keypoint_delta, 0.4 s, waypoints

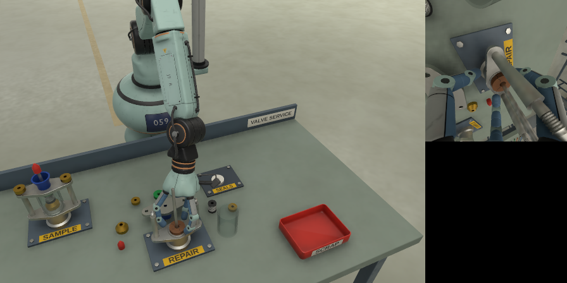R -92 693 547, -11 92 -37, -32 -38 -87, 61, tips 0 -39 147, 33 19 146, -34 20 146. Base. Camera 1566, 0 61 79, 100 0 0

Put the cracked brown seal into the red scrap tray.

R500506500t500500500i500500500m500500500
